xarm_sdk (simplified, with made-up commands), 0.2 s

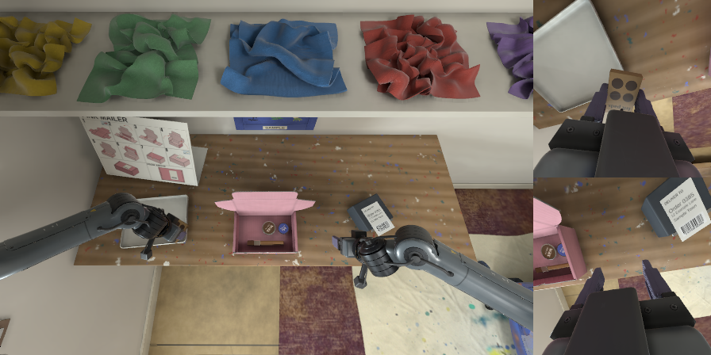R 288 -264 180, 27 0 -96, 1 -100 0, 70. L 327 332 108, 3 3 -100, -51 -86 -4, 49. Base. Camera 216 0 937, 36 0 -93, 0 -100 0
right.set_servo_cartesian([288.1, -263.9, 180.2, -179.9, -15.8, 0.4])
right.set_gripper_position(634)
left.set_servo_cartesian([326.9, 331.8, 108.2, -177.8, -0.8, -30.4])
left.set_gripper_position(440)
base.move(0.0, 0.0, 0.0)

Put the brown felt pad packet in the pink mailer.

right.set_servo_cartesian([288.0, -263.8, 180.3, -179.8, -15.8, 0.4])
left.set_servo_cartesian([322.9, 264.8, 116.2, -177.1, -0.9, -42.4])
left.set_gripper_position(420)
